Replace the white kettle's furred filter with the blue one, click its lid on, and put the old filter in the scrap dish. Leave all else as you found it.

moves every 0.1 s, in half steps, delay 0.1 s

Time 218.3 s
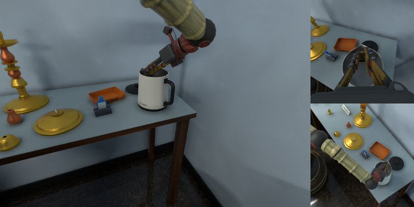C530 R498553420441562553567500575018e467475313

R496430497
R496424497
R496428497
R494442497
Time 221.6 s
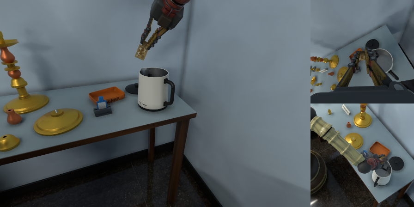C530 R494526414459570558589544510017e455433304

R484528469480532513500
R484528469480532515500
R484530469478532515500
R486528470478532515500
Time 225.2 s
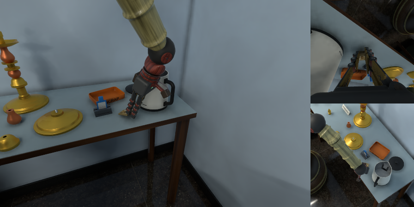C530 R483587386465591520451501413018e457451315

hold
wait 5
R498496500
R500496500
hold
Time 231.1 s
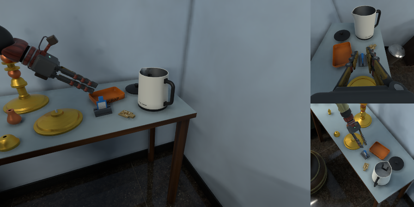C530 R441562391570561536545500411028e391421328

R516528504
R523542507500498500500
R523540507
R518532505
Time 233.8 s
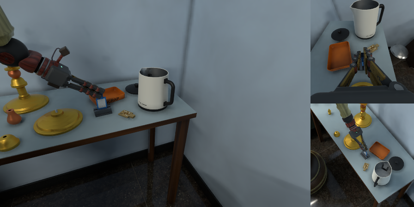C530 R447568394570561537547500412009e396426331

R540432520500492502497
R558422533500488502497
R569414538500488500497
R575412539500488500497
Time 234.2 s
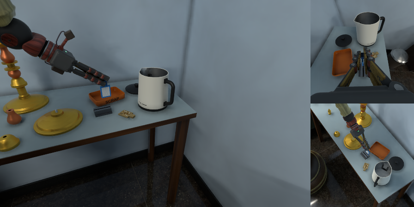C530 R455555399567562541552500415009e403416323

R577410541500488500500
R577412541500486500500
R575412541502486500500
R577412543502486500500
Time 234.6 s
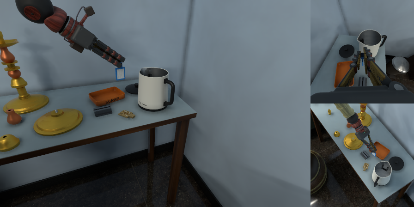C530 R468540407564562546558500419009e409410317

R579416542500486500500
R577432541500486498500
R571458539502484498500
R556498532502484500500
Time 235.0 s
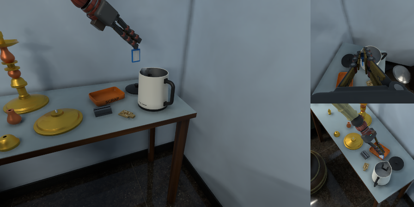C530 R486523417559562553567500426009e419406311

R541532522500484500500
R521550509500488500500
R506546501502490500500
R498528498
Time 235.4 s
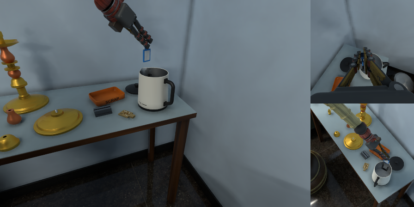C530 R493528421553562558574500432009e424411313

R499510496
hold
hold
hold
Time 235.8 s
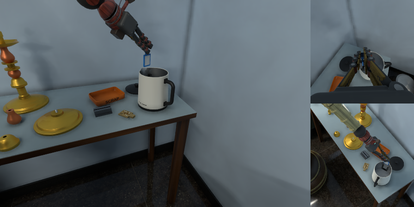C530 R493532421552561559575500434009e426413314

hold
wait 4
R499498496
hold
hold
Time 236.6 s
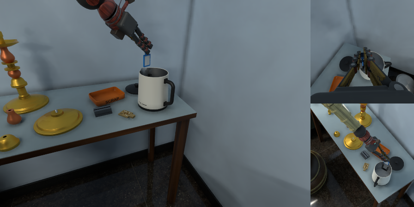C530 R493532421552561559575500434009e426413314

hold
R501514496498502498500
R503532496
R500542498498502498500
R502532498
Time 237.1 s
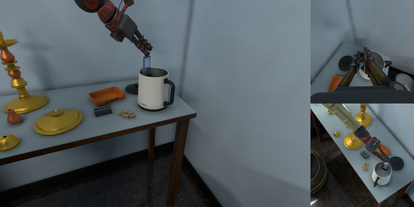C530 R493535421553561558574499433009e426415316

R500524498
R501522494
R501528494
R501536496
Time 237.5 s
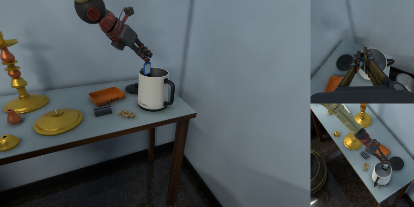C530 R493542421554561558574499433009e427420319

R500542498
R500542498
R501534496
R501524496
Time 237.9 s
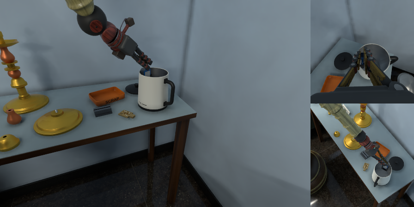C530 R493551421554561558574498433009e429426322

R501516496
R499512496
R500506498
hold
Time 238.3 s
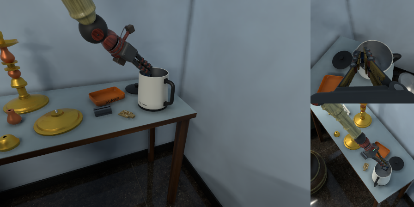C530 R493555421554561558574499433009e429428323

hold
R499500496500500500505
hold
hold
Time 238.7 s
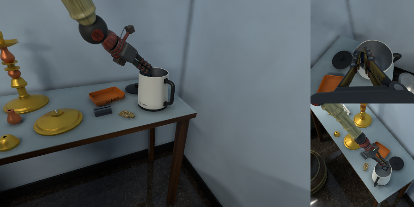C530 R493555421554561558574498433009e429428323

hold
R500498498
hold
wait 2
R499476496
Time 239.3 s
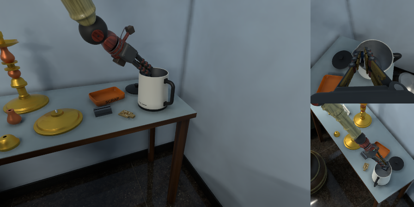C530 R493555421554561558574499433014e429428323

R497456495
R497438495
R495444495500500500536
R491456507
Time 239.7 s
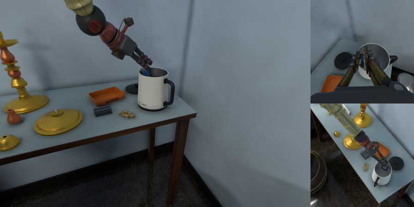C530 R493546421554561558574498433014e427422320

R481472519
R463486543502500498500
R445494561
R433506571502498498500
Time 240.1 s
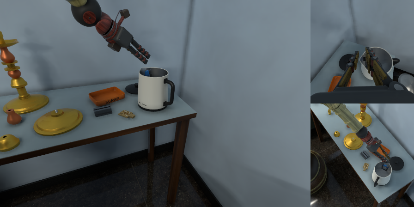C530 R488543427554560559574499433028e425421321

R431518571502498498500
R442546562505498497500
R455570548
R472592528504500499500
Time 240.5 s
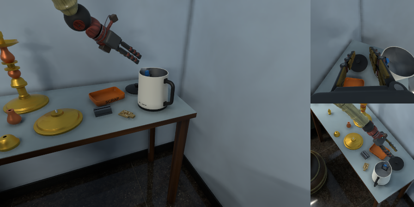C530 R475549441555559560575498434050e417429329

R484592516506498499500
R493584503
R498568498504498499500
R501546496
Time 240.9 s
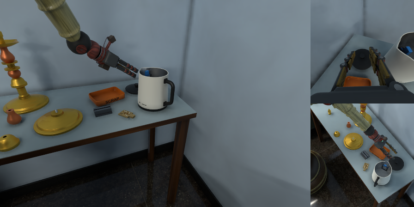C530 R472567445555557561575499434050e416445337

R501532496
R501514496
hold
hold
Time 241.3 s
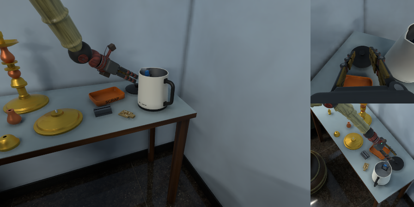C530 R471574445555556562575499434050e417451339

hold
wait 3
R502496498
hold
hold
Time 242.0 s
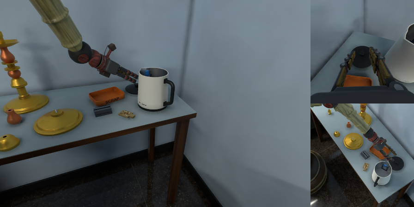C530 R472574445555556562575499434050e417451339

R503496496
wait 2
R507510505
R516524514
R521538521
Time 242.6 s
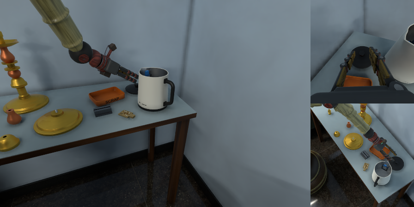C530 R472574445555556562575500434050e417452339

R521536521
R518528517
R515518510
R509512507
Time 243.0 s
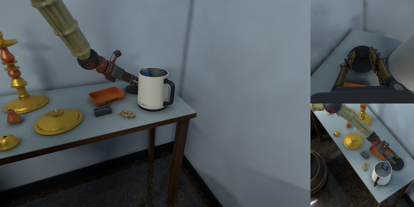C530 R476582450555556562575499434050e419462341

R507510505
R506506503
hold
hold
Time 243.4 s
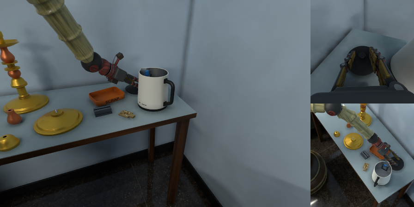C530 R478585452555556562575499434050e420466342

hold
hold
R501496496500500500462
hold
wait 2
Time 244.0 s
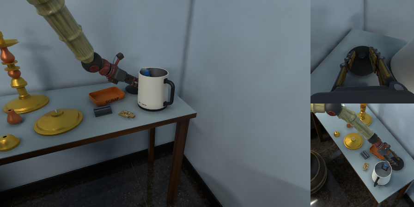C530 R478585452555556562575499434050e420466342

hold
hold
hold
hold
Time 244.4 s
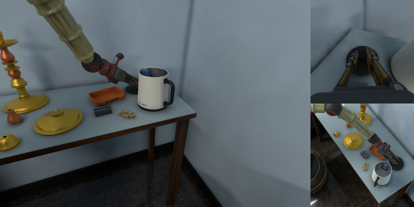C530 R478585452555556562575499434025e420466342

hold
hold
R501492496
R501474496
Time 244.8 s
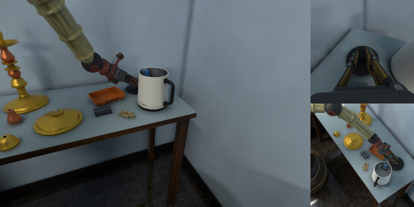C530 R478585452555556562575499434024e420466342

R501448496502502500500
R501416496502508500500
R501396496500512500500
R501384496500514500500
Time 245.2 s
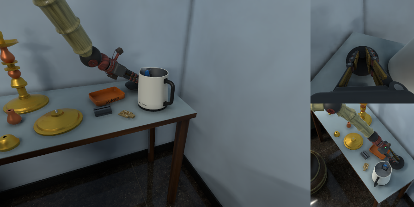C530 R478576452556555562574500433024e419459341

R503382496500514500500
R503382494500516500500
R505384491498516500500
R514396476500516500500
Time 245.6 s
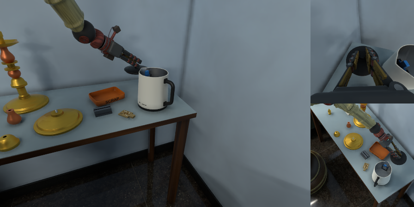C530 R478551452562555555566500425024e414440336

R527416453500518500500
R545448428500518500500
R555476415500516500500
R553496415500514500500
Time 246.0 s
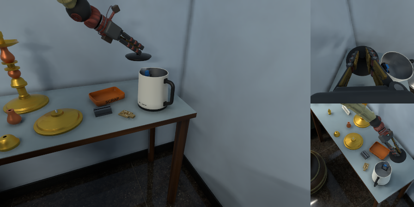C530 R484537442568556548558500418024e416429330

R545500428500512500500
R529500450
R519500466500506500500
R509498481
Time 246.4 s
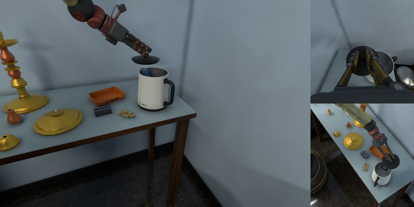C530 R492537429571556544552500415024e419425326

hold
hold
R501496496
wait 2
R513500478
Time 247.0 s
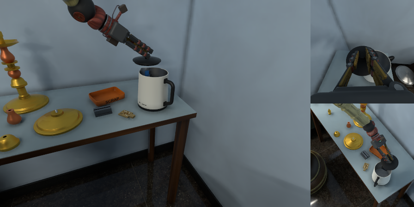C530 R492538428571556543551500414024e419425326

R526506457
R537512439
R537516437
R527522451
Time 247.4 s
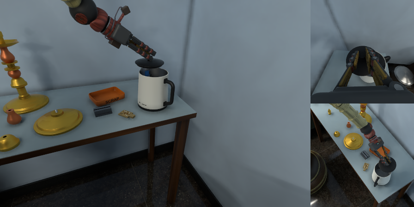C530 R496539421571556543551500414024e422424324

R516528472498500500500
R506528489
R501524496
R499518496
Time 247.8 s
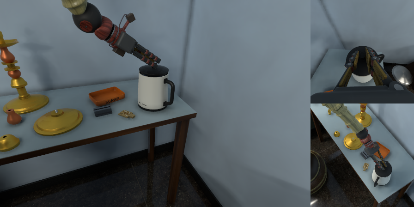C530 R501545415571556543552499414024e425425323

R501514496
R501518494500500502500
R501524494
hold
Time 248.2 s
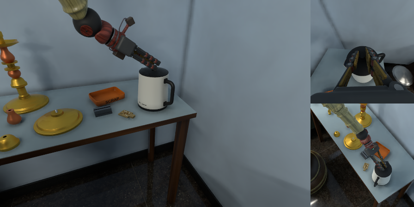C530 R500547415572555543551500414024e425428324

R501524496
hold
hold
R501516496
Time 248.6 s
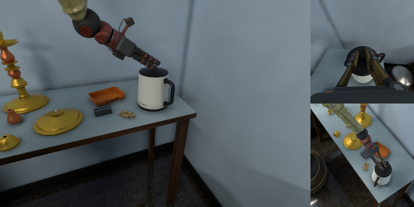C530 R500547415572554543551499414024e425428325

R501508494
R501500494
R501496494
R501494494
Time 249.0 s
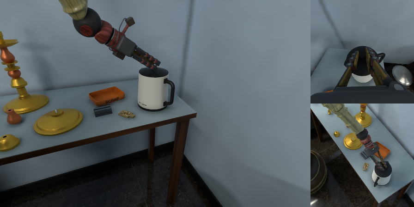C530 R500547415571556542551499414024e425427324

hold
hold
hold
R501494496500500500516
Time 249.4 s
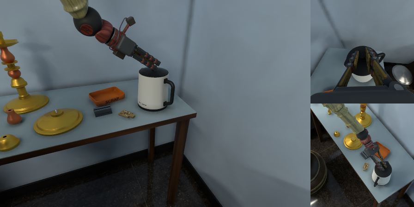C530 R500547415571556542551499414024e425426323

hold
hold
hold
hold
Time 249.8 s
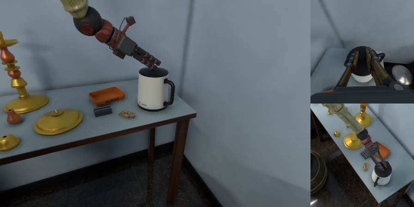C530 R501546415571556542551499414033e425426323

hold
hold
hold
hold
R489478490
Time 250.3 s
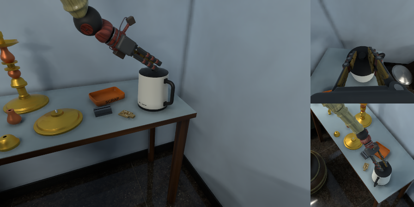C530 R500546415571556542551499414040e425426323

R480460483502502502500
R471458476501508508500
R466476469500514514518
R461494464499520520500
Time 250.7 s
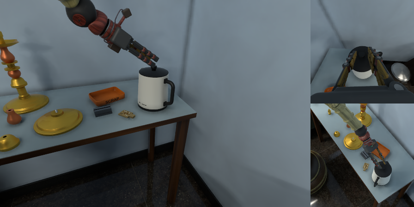C530 R495540411570559539547502412040e422419320

R457506459498526526500
R456508455500530528500
R454510453500530530500
R456512453500530530500
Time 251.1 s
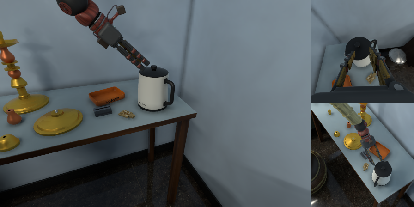C530 R488542404566570528531508405055e419415318

R458514458498530530500
R461522460498530530500
R466526467500530530500
R474534470500530530500
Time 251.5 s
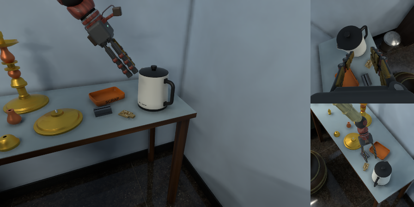C530 R478546395553584514507512401058e417412317

R479536477500530530500
R484544482499530532500
R490550486500530530500
R495556491500528530500
